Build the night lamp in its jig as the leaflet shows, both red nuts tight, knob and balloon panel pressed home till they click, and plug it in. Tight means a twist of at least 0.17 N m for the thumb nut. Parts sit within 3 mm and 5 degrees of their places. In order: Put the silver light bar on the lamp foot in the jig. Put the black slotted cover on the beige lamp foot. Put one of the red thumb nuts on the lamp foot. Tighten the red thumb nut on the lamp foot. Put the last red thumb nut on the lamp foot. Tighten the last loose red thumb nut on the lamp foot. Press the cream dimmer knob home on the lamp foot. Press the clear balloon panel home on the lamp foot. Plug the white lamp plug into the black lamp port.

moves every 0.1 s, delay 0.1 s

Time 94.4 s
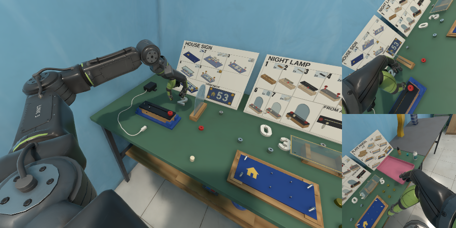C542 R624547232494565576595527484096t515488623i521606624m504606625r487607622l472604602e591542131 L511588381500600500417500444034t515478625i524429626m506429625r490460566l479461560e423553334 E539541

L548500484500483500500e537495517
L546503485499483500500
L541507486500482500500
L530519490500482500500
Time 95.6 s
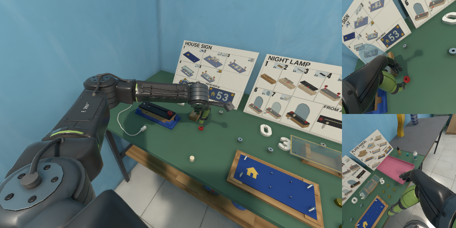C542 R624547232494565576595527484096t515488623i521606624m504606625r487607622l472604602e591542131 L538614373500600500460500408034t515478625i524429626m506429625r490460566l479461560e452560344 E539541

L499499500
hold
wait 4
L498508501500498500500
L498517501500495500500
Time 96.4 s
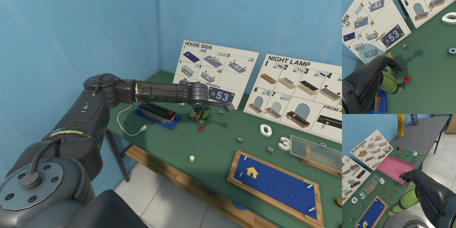C542 R624546232494565576595527484096t515488623i521606624m504606625r487607622l472604602e591542131 L538614373500600500460500409034t515478625i524429626m506429625r490460566l479461560e451560344 E539541

L499520501500496500500
L499517501500498500500
L499515500
L499512500t500495500i500506500m500505500
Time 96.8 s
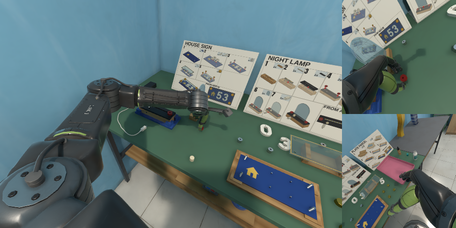C542 R624546232494565576595527484096t515488623i521606624m504606625r487607622l472604602e591542131 L538622373500600500464500407034t515478625i524429626m506429625r490460566l479461560e453563344 E539541

L499507500
Lt500495500i500506500
Lt500495500i500506500m500505500
L500501500500499500500t500495500i500506500m500505500
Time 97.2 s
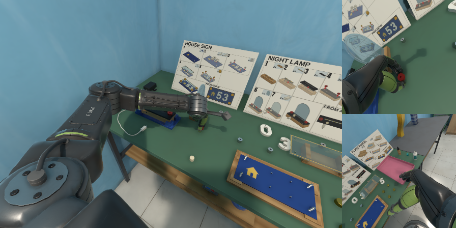C542 R624546232494565576595527484096t515488623i521606624m504606625r487607622l472604602e591542131 L538625373500600500465500406025t515473625i524434626m506433625r490460566l479461560e453565344 E539541

Lt500495500i500507500
L499501499t500500499i500502499m500505500
L499501499t500500499m500505500
Lt500496499i499505499m501500500
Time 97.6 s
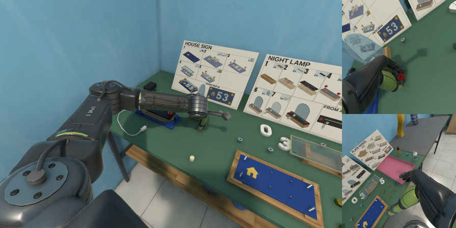C542 R624546232494565576595527484096t515488623i521606624m504606625r487607622l472604602e591542131 L538625373500600501466501406019t515471625i525437626m506438625r490460566l479461560e453565344 E539541

Lt501490498i499507499m500500499l500500499
Lt501485497i499508498m500502498r500500497l501500497
L499499500t502484496i498509497m500505497
L500488500m500506497r500500497
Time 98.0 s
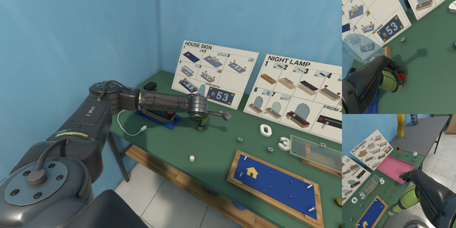C542 R624546232494565576595527484096t515488623i521606624m504606625r487607622l472604602e591542131 L538625373500600501466501406017t515470624i524438626m506438625r490460565l479461559e453565344 E539541

L500474500500498500500m500506498r500500497l501500498
L500463500500493500500l501500498e503485502
L499460500500487500500e509482503
L500460500500484500500r500500497l500500498e512483503
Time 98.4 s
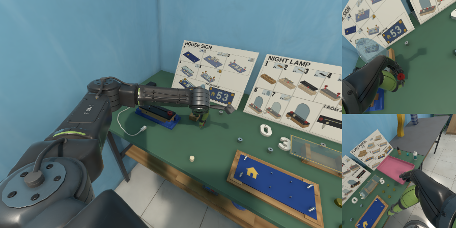C542 R624547232494565576595527485096t515488623i521606624m504606625r487607622l472604602e591542131 L538616373500600500470500405016t515470624i524438626m506439625r490460561l479461556e453562344 E539541

L499462500500483501500e514486502
Re500499500 L497465503500482500500e514485502
L493470504499482500500r500499498l500499498
L486476506499482501500
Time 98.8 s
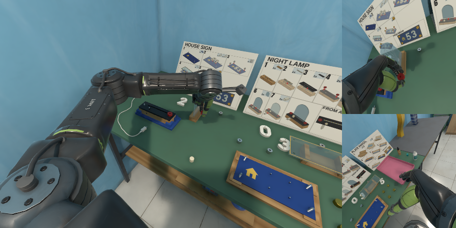C542 R624548232494565576595527484096t515488623i521606624m504606625r487607622l472604602e590542131 L537599373500600501496501400016t515470624i524438626m506439625r490460559l479461554e459555346 E539541

L482479508500482500500
L477487511500483500500r499499499l500499499
L472492513500483501500
L468496515500482501500
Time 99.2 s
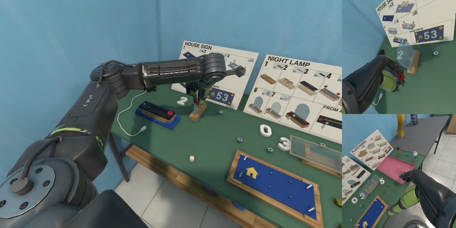C542 R624547232494565576595527485096t515488623i521606624m504606625r487607622l472604602e591542131 L530590377501600500523500403016t515470624i524438626m506439625r490459557l479460552e459551346 E539541

L466498516500482500500r500499499l500499499
L465499516500482500500e485497498
L465499516500483501500e485493498
L464499516500483501500e484493497
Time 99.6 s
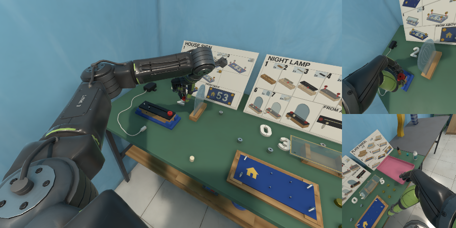C542 R624547232494565576595527484096t515488623i521606624m504606625r487607622l472604602e591542131 L515589383500600500549500413016t515470624i524438626m506439625r490458556l478458551e453551345 E539541

L465500516500482500500e486494497
L465500516500482500500e487494497
L466498516500483500500e488493497
L466499516501483501500e489497497
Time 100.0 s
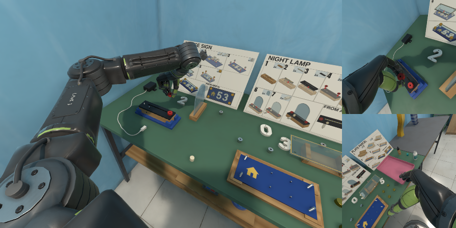C542 R624547232494565576595527484096t515488623i521606624m504606625r487607622l472604602e591542131 L499589390500600500571500429016t515470624i524438626m506439625r490458556l478458551e446548344 E539541

L465500516500482501500e492501498
L465499516500482500500e493499498
L465499515500482500500
L465499515500483500500
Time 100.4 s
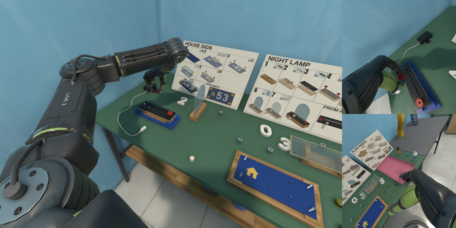C542 R624546232494565576595527484096t515488623i521606624m504606625r487607622l472604602e591542131 L484589397500600500587500451016t515470624i524438626m506439625r490458556l478458551e442547342 E539541

L467501515501483500500
L472507513501482501500
L479514510500482501500
L489525505500483500500
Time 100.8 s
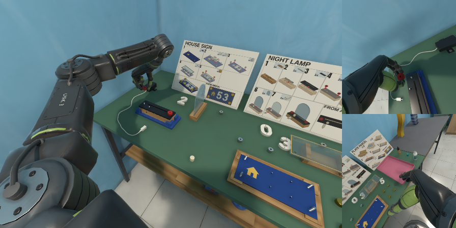C542 R624546232494565576595527484096t515488623i521606624m504606625r487607622l472604602e592542131 L469590403500600501597500476016t515470625i524438626m506439625r490458556l478458551e441548342 E539541

L496533501500485500500
L499533500500490501500
L500527500500495500500
L501515500
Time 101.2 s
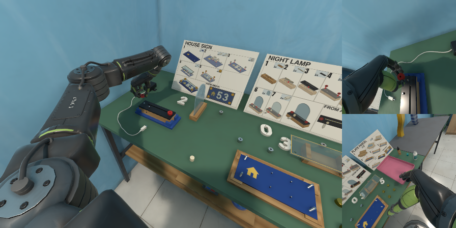C542 R624546232494565576595527484096t515488623i521606624m504606625r487607622l472604602e591542131 L466603404499600500600501498016t515470624i524438626m506439625r490458556l478458551e445553343 E539541

L500504500
hold
hold
hold
hold
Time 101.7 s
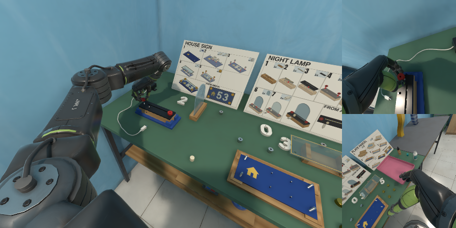C542 R624546232494565576595527484096t515488623i521606624m504606625r487607622l472604602e592542131 L466607404500600500600500499016t515470624i524438626m506439625r490458556l478458551e446555343 E539541

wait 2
L501502499
L502506499e500499499
L502506499
L501505499
L500506499
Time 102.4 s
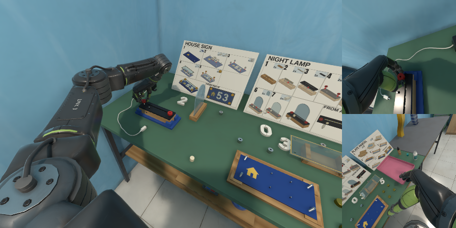C542 R624547232494565576595527485096t515488623i521606624m504606625r487607622l472604602e591542131 L467609404500600501600500499016t515470624i524438626m506439625r490458556l478458551e446555343 E539541

L500504500
L500502500
hold
hold
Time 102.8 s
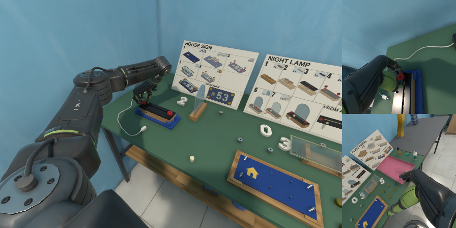C542 R624547232494565576595527484096t515488623i521606624m504606625r487607622l472604602e591542131 L467611404500600501600500499016t515470625i524438626m506439625r490458556l478458551e447556344 E539541

L500500500500513500500
L500500500500527500500t502484495m499506497r500499500
L499500500500539500500
L499500500500547500500
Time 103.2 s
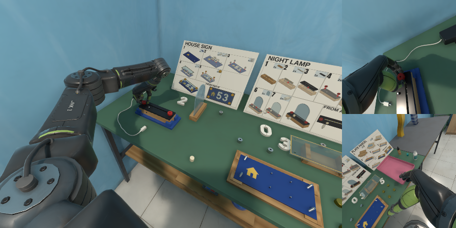C542 R624547232494565576595527484096t515488623i521606624m504606625r487607622l472604602e591542131 L467611404500600500596501472016t516470624i524438626m506439625r490458556l478458551e441556342 E539541

L499499500501551500500i499509498e455494481
L499499500501552500500
L500499500500552500500
L500499500500551500500
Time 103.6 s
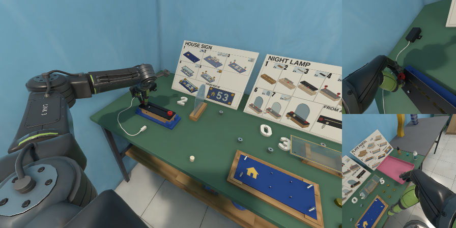C542 R624546232494565576595527485096t515488623i521606624m504606625r487607622l472604602e591542131 L467612404499600501549501413016t516469624i525438626m505440624r490457556l478458551e423554334 E539541

L500499500500548500500t500485496
L500498500500546499500
L500498500500542499500
L500499501500538500500
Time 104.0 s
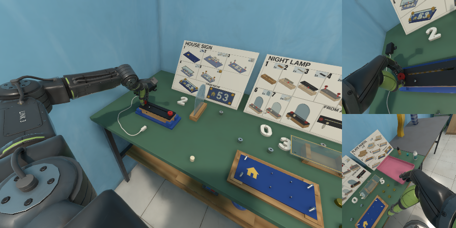C542 R624546232494565576595527485096t515488623i521606624m504606625r487607622l472604602e592542131 L467612404499600500479500402015t516469624i525438627m505439625r490457556l478458551e411554325 E539541

L500499501500536500500
L500499501500535499500
L500499501500535499500
L500499501500536500500
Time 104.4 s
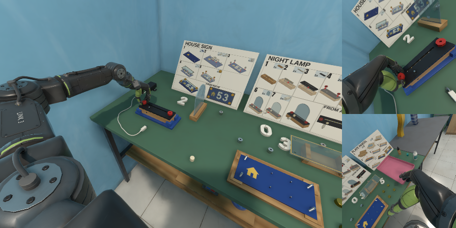C542 R624546232494565576595527485096t515488623i521606624m504606625r487607622l472604602e591542131 L467612404499600500431499427015t516469625i525438627m505439625r490457556l478458551e410554324 E539541

L501499501501538500500t499485496i498510497e518500517
L501499500501541500500
L501499500500540500500
L501500500500536500500
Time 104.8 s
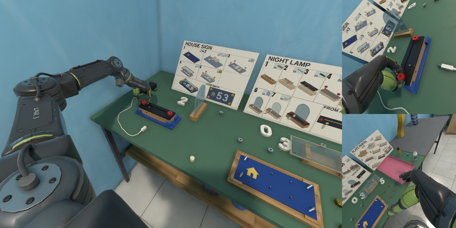C542 R624547232494565576595527484096t515488623i521606624m504606625r487607622l472604602e591542131 L467612404499600501403500478015t515469625i525438626m505439625r490457556l478458551e418555330 E539541

L502500500500526500500t500493498i499505499m500503499
L501499500500512500500t501500500i500499500m500501500
Lt501502500i500497500m500498500
L500500499500499501500t500504500i500495500m500496500
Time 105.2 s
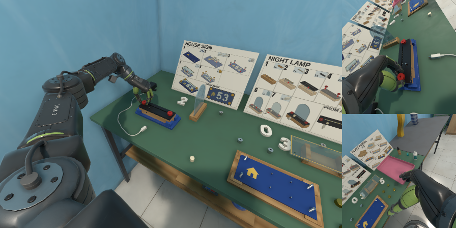C542 R624547232494565576595527484096t515488623i521606624m504606625r487607622l472604602e591542131 L467612404500600501400500508018t515471625i525438627m505438625r490457556l478458551e430557337 E539541

Lt500509499i500488499m500489500r500501502l500501501
L500499500500500501500t500509499i499490499m501488500r500503503l501503503
L500499500500501500500t500505499i499494499m501493500r500502506l500501504
Lt500501500i499500500m501499500r500501504l500501503
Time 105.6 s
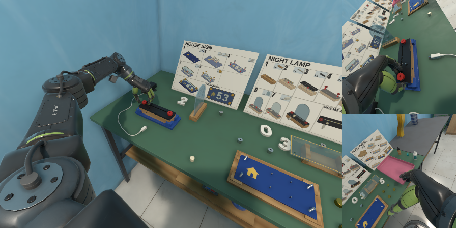C542 R624547232494565576595527484096t515488623i521606624m504606625r487607622l472604602e591542131 L467612404500600501400499508037t515479624i524427626m506428625r490459558l478460553e430557337 E539541

L501499500500493500500r500500503l500500506
L500499500500480500500i500501500r500500502
L499498500500469500500r500500502l501501504
L500498499500462500500r500500502l501500501
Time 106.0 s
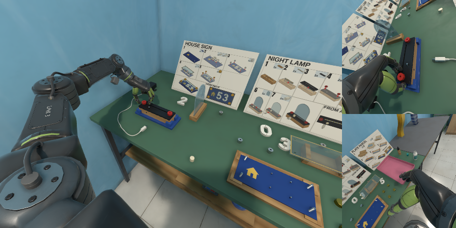C542 R624547232494565576595527484096t515488623i521606624m504606625r487607622l472604602e591542131 L467612404499600500401499488036t515479624i524428626m506428625r490460563l478461559e425556335 E539541

L501498499501459500500r500500502l501500501
L501499499501461500500r500500502
L501499499500463499500r500500502
L501499500500464499500
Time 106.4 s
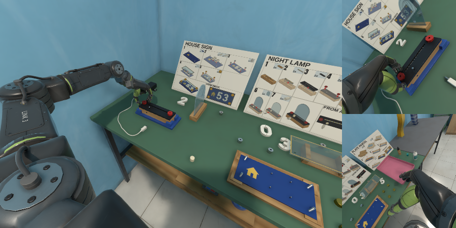C542 R624547232494565576595527484096t515488623i521606624m504606625r487607622l472604602e591542131 L467612404499600501425500434036t515479624i524428626m506428625r490460565l479461560e412554326 E539541

L501499500500465500500
L501500500500465500500
L500499501500463500500
L500499501500460500500
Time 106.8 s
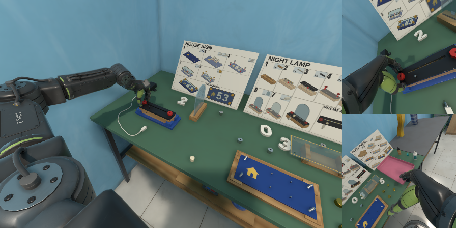C542 R624547232494565576595527484096t515488623i521606624m504606625r487607622l472604602e591542131 L467612404499600501469500405036t515479624i524428626m506428625r490460566l479461560e410554323 E539541

Re500501500 L501500501500457500500e516498514
L501500500500454500500
L501499501500450500500
L500501500499448500500
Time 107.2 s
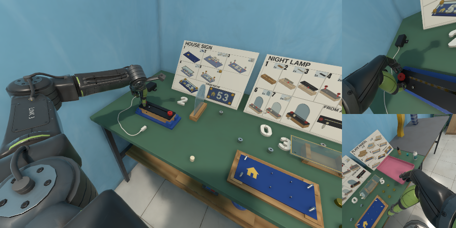C542 R624546232494565576595527484096t515488623i521606624m504606625r487607622l472604602e591542131 L467611404500600501534501406036t515479624i524428626m506428625r490460566l479461560e416553329 E539541

L501501500499448500500
L501500500499449501500e546500523
L501500500499449501500i500501500
L501499499499456500500t500495499i499503499m500502499r500500499l500500499
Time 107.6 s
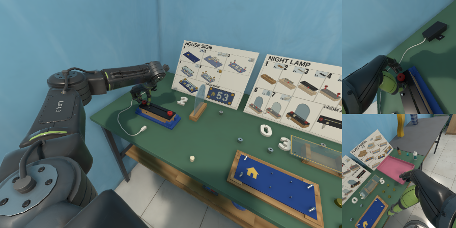C542 R624547232494565576595527484096t515488623i521606624m504606625r487607622l472604602e591542131 L467612404500600501586501449036t515479624i524428626m506428625r490460566l479461560e433554339 E539541

L500501498498466500500t500497500i500502500m500502500r499500500
L500500499499480500500t500495500i500503500
Lt501491498i500504499m500504499r500500498l500500498
Lt500501500i500501500m500500501r500500501l500500501
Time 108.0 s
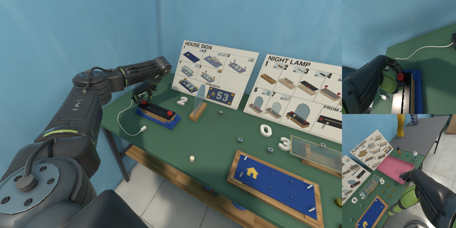C542 R624547232494565576595527484096t515488623i521606624m504606625r487607622l472604602e591542131 L467612404500600501600500499029t515475624i524431625m506430625r490460566l479461559e446556343 E539541

Li500499500l500500501
Lt499504501i500502501m500503501
L499499500500504501500t500502501i500504500m500505500
L499498501500507501500i500505500m500506499
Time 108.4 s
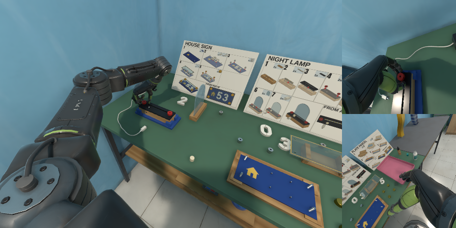C542 R624547232494565576595527484096t515488623i521606624m504606625r487607622l472604602e591542131 L467612404500600501600500498028t515475624i524433625m506432626r490460566l478461560e446556343 E539541

L499498500500505500500i500505500m500505500
L500499500i500505500m500505500
Li500505500m500504500
L501500500500501500500m500505500
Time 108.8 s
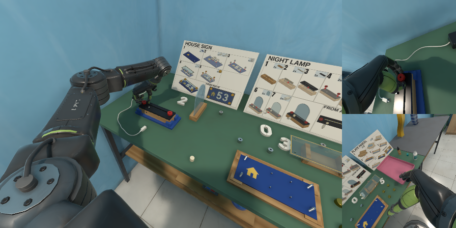C542 R624547232494565576595527484096t515488623i521606624m504606625r487607622l472604602e591542131 L466611404499600501600501493023t515476625i524438626m506439625r490460566l478461560e445556343 E539541

Lt500494499i500502499m500501499r500500499
L501499500500501500500t500490497i499503498m500503498r500500498l501500498
L501499500500511500500t501485496i499505498m500505497r500500497l501500497
L500499500500524500500i499507498m499507497r500500497
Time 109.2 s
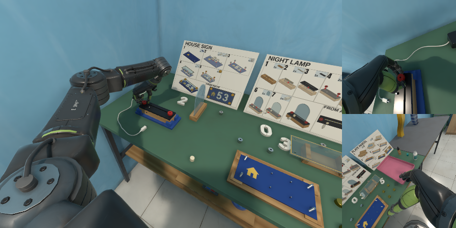C542 R624547232494565576595527484096t515488623i521606624m504606625r487607622l472604602e591542131 L467611404499600501599501489018t515472624i524439625m506439625r490460565l479461559e445556343 E539541

L499498500500537500500r500500497l501500497e467493490
L500498500500546500500r500500497
L500498499500549499500r500500497l501500498
L500498499500549499500t500488497r500500497l500500498
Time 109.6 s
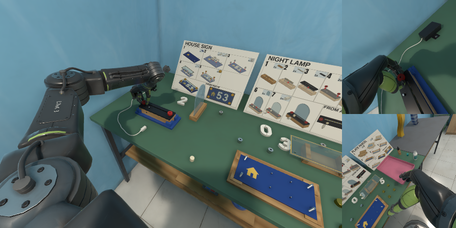C542 R624547232494565576595527485096t515488623i521606624m504606625r487607622l472604602e591542131 L467612404499600500576501435016t516472624i524440625m505441625r490460561l479461556e432554338 E539541

L500498500500550500500
L500498500500550500500t499487497i498507498r500499497l500500498
L500497499500547499500
L499497499500544499500l500499498
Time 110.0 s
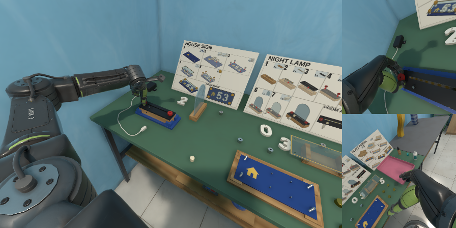C542 R624547232494565576595527485096t515488623i521606624m504606625r487607622l472604602e591542131 L467612404499600500510500401016t516471624i524440625m505441625r490460558l479460553e416554328 E539541

L499498500501541500500
L499498500500537500500i499509497m501507497r500499499
L499498501500535499500
L499499501499534499500r500499499l500499499
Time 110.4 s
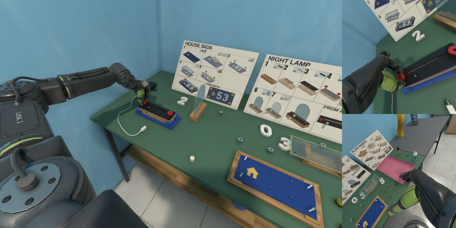C542 R624547232494565576595527484096t515488623i521606624m504606625r487607622l472604602e591542131 L467612404499600501451500413016t516471624i524440625m506440625r490459557l478459552e410554323 E539541

L499499500499533500500
L499499500500534500500
Re500500500 L499499500500538500500r499498499e519500516
L499499500499541500500
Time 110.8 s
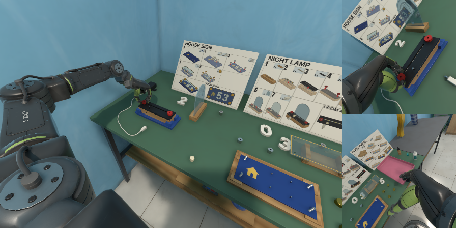C542 R624547232494565576595527484096t515488623i521606624m504606625r487607622l472604602e591542131 L467612404499600501414500449016t516471624i525440625m507440625r490458556l478459551e412554326 E539541

L500499501499540500500
L500499500499535500500
L499498500499525499500t499494499i499504499m500504499
L499498500499512500500t500501500i500501500m500501500
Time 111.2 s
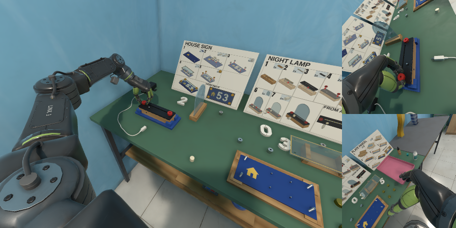C542 R624547232494565576595527484096t515488623i521606624m504606625r487607622l472604602e591542131 L467612404499600502400499503016t516471624i525440625m507440625r489457556l478458551e426556335 E539541

Lt500502500i500498500m500498500
L499499499499499500500t500504500i500496500m500496500
L499499499t499509500i500489499m500489499r500501502l500500501
Lt499506500i500489499m500488499r500501503l501503503
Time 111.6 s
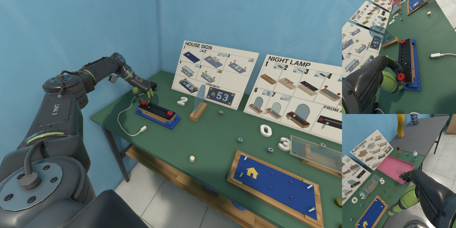C542 R624547232494565576595527484096t515488623i521606624m504606625r487607622l472604602e591542131 L467612404500600501400500508023t516474624i525436626m507436626r489457556l478458551e430557337 E539541

Lt499503500i499492499r500502506l501502505
Li499498500m499498500r500501504l501501503
L501499500500493500500r501503504l500500502
L500499500500481500500r500502504l500500503
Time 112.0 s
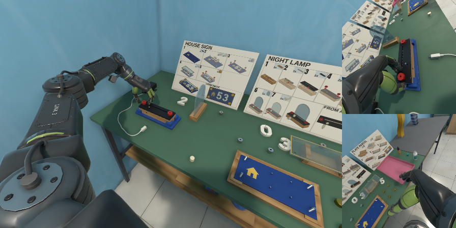C542 R624547232494565576595527484096t515488623i521606624m504606625r487607622l472604602e591542131 L467612404500600501400500507037t515479624i524427625m506426625r490459561l478460555e430557337 E539541

L499498500500469500500l500500503
L500498499500462500500r500500502
L500498499500459500500r500499501l501500502
L501498499501461500500r500499501
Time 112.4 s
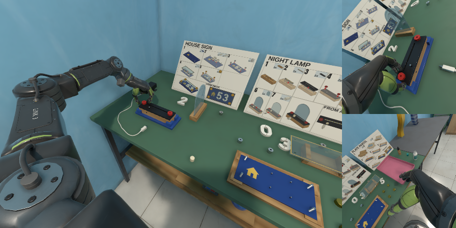C542 R624547232494565576595527484096t515488623i521606624m504606625r487607622l472604602e592542131 L467612404499600500409499459036t515479624i524428625m506428625r490461565l478461558e418555330 E539541

L501499499501463499500r500499501
L501500500500464499500
L501499500499465500500
L501499500500465500500
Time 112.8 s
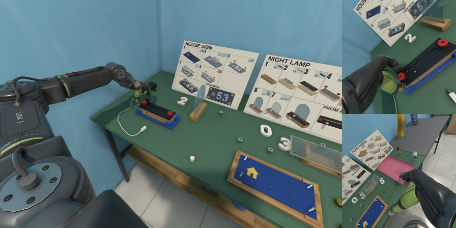C542 R624547232494565576595527484096t515488623i521606624m504606625r487607622l472604602e592542131 L467612404499600500445500417036t515479624i524428625m506428625r490460566l479461559e410554324 E539541

L501499501501463500500
Re500500501 L501500501500460500500e510498509
L501500501500458500500
L501499501500454500500
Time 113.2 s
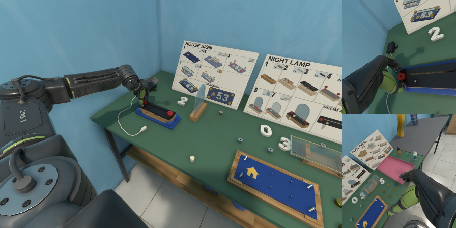C542 R624547232494565576595527484096t515488623i521606624m504606625r487607622l472604602e592542131 L467612404500600501499501400036t515479624i524428625m506428625r490460566l479461559e412553325 E539541

L500501500500450500500
L500500500500449500500e536499525
L501500500499448500500
L501500500499448501500
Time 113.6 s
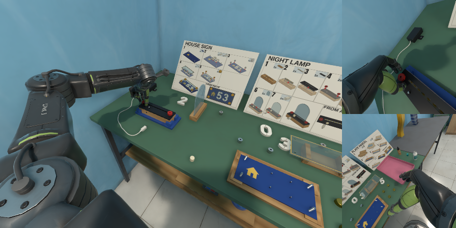C542 R624547232494565576595527484096t515488623i521606624m504606625r487607622l472604602e591542131 L467611404501600502567501426036t515479624i524428625m506428625r490460566l479461559e423553334 E539541

L501501499498449501500t500498500i500503500m500502500
L501500499499456500500t500496499i499502500e540501514
L500500499499465500500t500498500i500502500
L500499499499480500500t500496500i500501500m500501500
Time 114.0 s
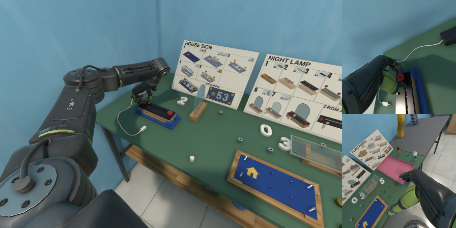C542 R624546232494565576595527484096t515488623i521606624m504606625r487607622l472604602e591542131 L466611404500600502599501487032t515476624i524430625m506429625r490460566l479461559e441554342 E539541

Lt499500500
Lt500496500i500502500m500502500
Lt500502500i500500501m501500500
L500500500500500500500t500497500i500504500m500504500
L499500500500499500500t500496500i500505500m500504500
